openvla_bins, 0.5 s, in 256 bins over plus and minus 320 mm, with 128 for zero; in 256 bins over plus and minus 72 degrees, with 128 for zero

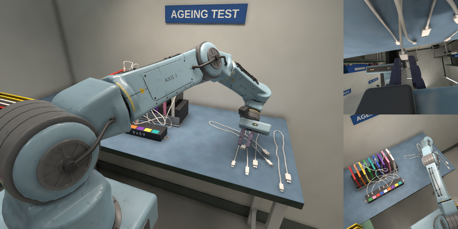R 251 99 697, -37 90 -22, 88 26 -40, 16. Camera 1271, 0 -89 -45

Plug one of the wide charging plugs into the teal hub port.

104 117 123 163 97 126 0
